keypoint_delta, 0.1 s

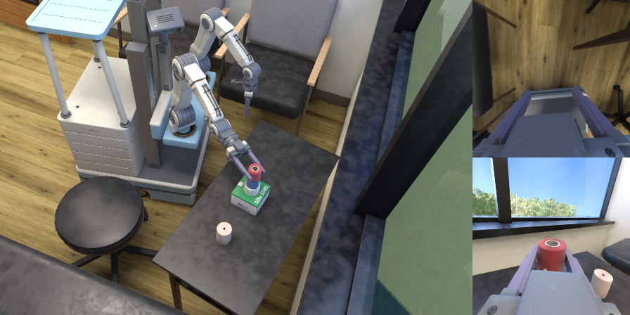R 147 1153 828, 54 5 -84, -84 0 -54, 47. L 151 1429 1436, 0 100 0, -14 0 -99, 80. Camera 2077, 5 79 61, 100 -7 0

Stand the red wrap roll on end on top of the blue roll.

R500503500495500497505500503
